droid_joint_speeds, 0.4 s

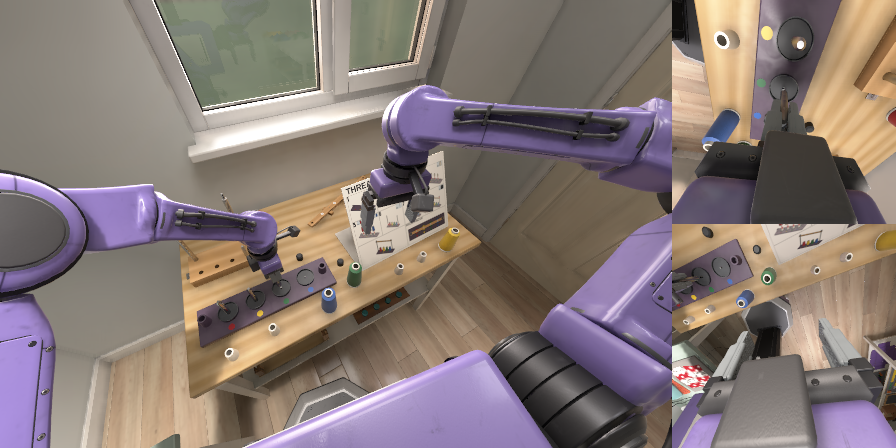R joints 157 56 44 122 -22 -105 84, 390 -231 344, 0 0 -100, 0 -100 0, 94. L joints 130 -6 28 96 -16 -45 158, 477 44 111, 0 0 -100, 98 20 0, 11. Torso joints 745. Base. Camera 124 -25 698, 62 -20 -76, -31 -95 0

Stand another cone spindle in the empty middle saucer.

[0.01, 0.01, 0.00, 0.00, 0.00, -0.01, 0.00, 0.00, 0.01, -0.03, -0.02, 0.00, 0.04, 0.01, 0.01, 1.00, 0.000, 0.000, 0.000, 0.000]
